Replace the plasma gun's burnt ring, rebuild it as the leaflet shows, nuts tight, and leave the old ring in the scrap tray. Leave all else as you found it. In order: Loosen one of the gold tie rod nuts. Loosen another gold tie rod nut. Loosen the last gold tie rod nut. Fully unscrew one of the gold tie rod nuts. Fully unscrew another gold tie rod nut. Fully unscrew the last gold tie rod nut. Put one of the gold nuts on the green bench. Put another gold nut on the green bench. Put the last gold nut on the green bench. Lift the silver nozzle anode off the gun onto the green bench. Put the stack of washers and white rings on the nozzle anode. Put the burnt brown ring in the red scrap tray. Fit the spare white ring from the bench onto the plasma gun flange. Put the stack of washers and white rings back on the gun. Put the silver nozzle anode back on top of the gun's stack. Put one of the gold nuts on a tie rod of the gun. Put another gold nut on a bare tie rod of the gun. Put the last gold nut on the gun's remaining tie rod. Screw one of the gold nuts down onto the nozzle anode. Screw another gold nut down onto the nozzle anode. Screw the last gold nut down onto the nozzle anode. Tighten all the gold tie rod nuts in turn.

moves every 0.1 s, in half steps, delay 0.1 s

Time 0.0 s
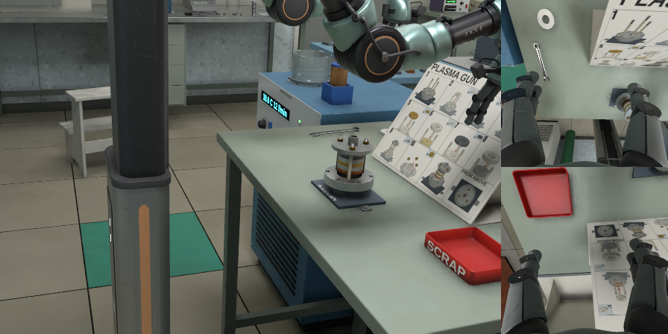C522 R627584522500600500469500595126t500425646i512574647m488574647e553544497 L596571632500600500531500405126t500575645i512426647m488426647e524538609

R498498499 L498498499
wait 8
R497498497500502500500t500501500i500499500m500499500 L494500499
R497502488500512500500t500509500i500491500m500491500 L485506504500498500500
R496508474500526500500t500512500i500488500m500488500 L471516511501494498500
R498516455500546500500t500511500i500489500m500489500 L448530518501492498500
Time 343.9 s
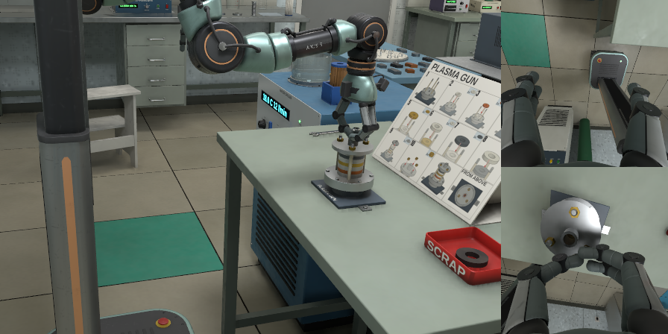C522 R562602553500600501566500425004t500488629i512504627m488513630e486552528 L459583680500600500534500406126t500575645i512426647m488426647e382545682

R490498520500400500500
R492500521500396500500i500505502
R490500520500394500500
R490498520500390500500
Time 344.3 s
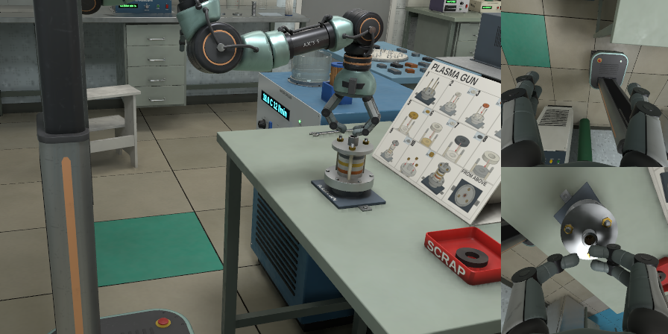C522 R560601557500600500600500491014t500484629i512514630m488515631e485553532 L459583680500600500534500406126t500575645i512426647m488426647e382545682

R491498518500394500500
R490498520500394500500
R490498520500392500500
R491500518500396500500
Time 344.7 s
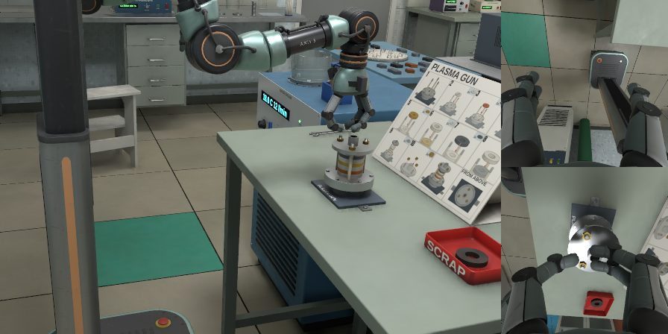C522 R558601562500600500576500565014t500484629i512515630m488515631e484554536 L459583680500600500534500406126t500575645i512426647m488426647e382545682

R492504516500410500500
R495510511500436500500
R495526506502464501500
R497538501
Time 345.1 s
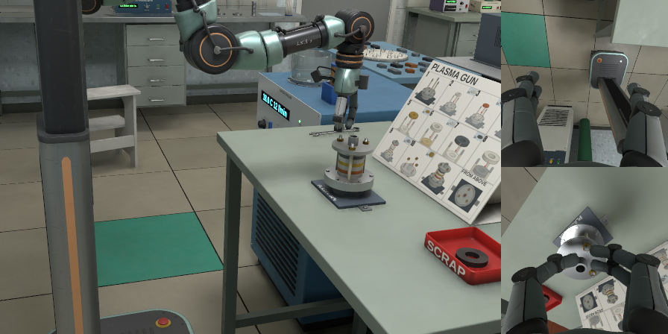C522 R557603565500600500527500596014t500484629i512515630m488515631e483554539 L459583680500600500534500406126t500575645i512426647m488426647e382545682

R497534496
R499520497
R498508499
hold
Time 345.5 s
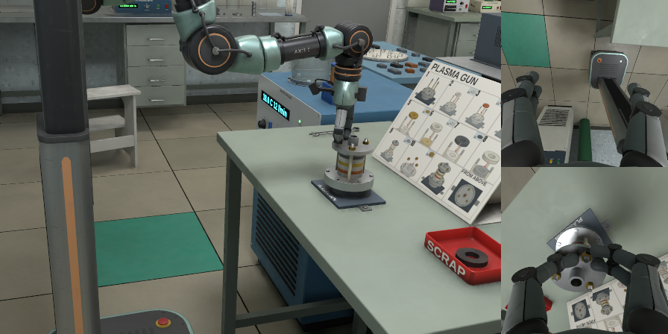C522 R557609565499600501525500597014t500484629i512515630m488515630e482554539 L459583680500600500534500406126t500575645i512426647m488426647e382545682

hold
Rt500499501
Rt500504501i500496501m500496501
Rt500505500i500495500
Rm500495500
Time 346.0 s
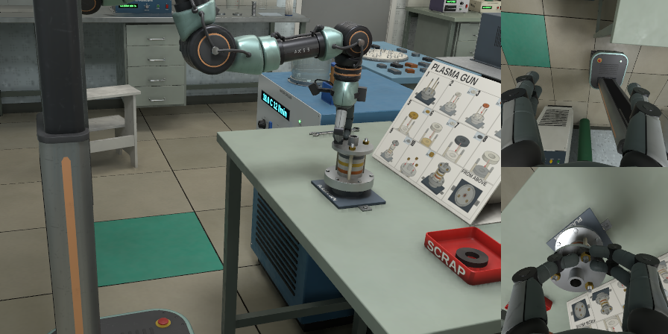C522 R557609565500600501525499597009t500487629i512512631m488513631e482555539 L459583680500600500534500406126t500575645i512426647m488426647e383545681

Rt500501500i500495500m500495500
Rt500498500i500495500m500495500
hold
Ri500495500m500501500
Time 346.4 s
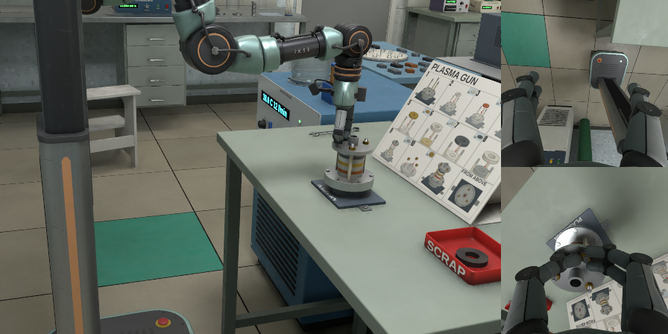C522 R557609566500600501525499597005t500486629i512507630m488508630e482555539 L459583680500600500534500406126t500575645i512426647m488426647e383545681

Rt500505498i500498499m500498499
Rt500510495i500496497m500495497
Rt500513492i500494495m500491495
R497502496500504500500t500511493i500493495
R497502496500528500500t500512493i500491495m500489494
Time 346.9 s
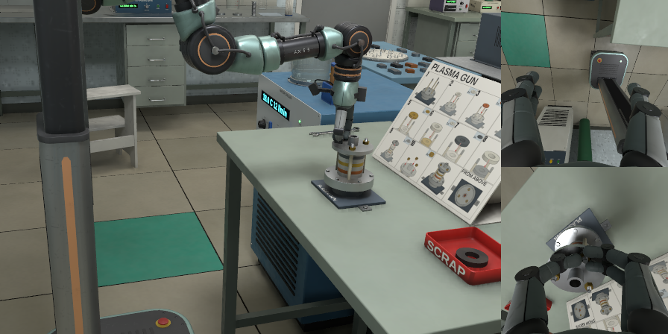C522 R557609566500600501525499597002t500488628i512507630m488508630e482555539 L459583680500600500534500406126t500575645i512426647m488426647e382545682

R497502496500554500500
R497502496499566502500
R496502498499570502500
R496502498499570502500
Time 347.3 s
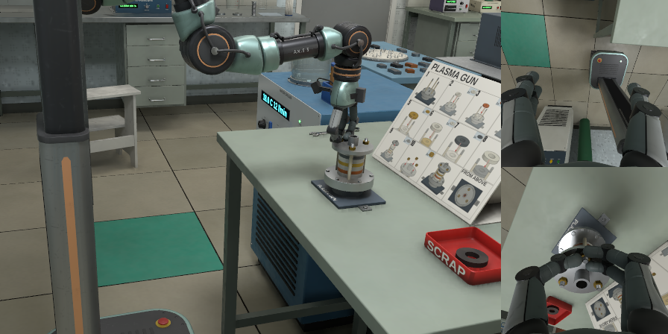C522 R557609566500600501560499580002t500489629i512507630m488509630e482555539 L459583680500600500534500406126t500575645i512426647m488426647e383545682

R496502498500566500500
R496502498500542500500
hold
R497502496499504502500
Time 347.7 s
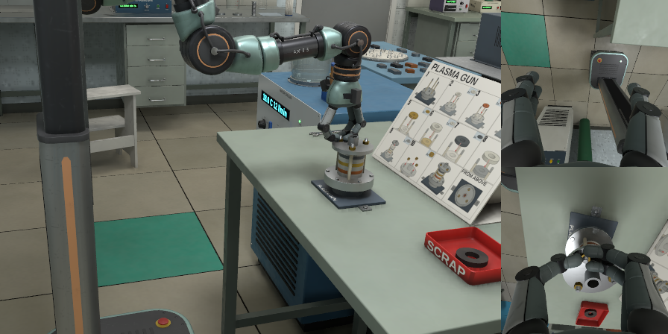C522 R557609566500600501585499553002t500489629i512507630m488509630e482555539 L459583680500600500534500406126t500575645i512426647m488426647e383545682

hold
Rt500509495i500493496m500492496
R497502496500502500500t500503499i500498499m500497499
Rt500499500i500501500m500501500
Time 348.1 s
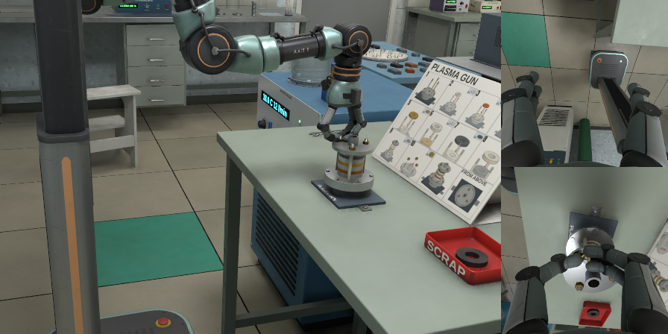C522 R557609566500600501585500553002t500488629i512507630m488509630e482555539 L459583680500600500534500406126t500575645i512426647m488426647e383545682

Rt500498500i500502500m500502500
Rt500496500i500504500m500504500
Rt500495500i500505500m500505500
Rt500495501i500509501m500506501
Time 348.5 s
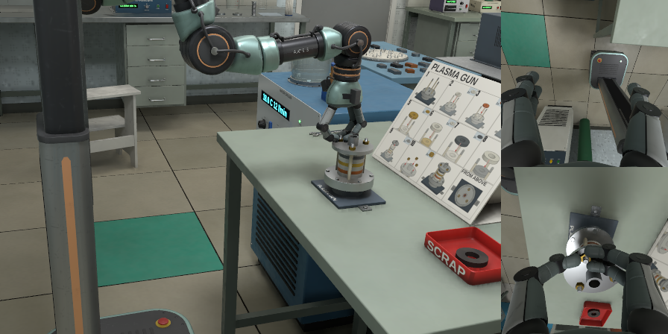C522 R557609566500600501585500552006t500486628i512508630m488510630e482555539 L459583680500600500534500406126t500575645i512426647m488426647e383545682

Rt500495501i500509501m500506501
Ri500508501m500506501
Ri500506501m500505501
R498498499t500498502m500504502
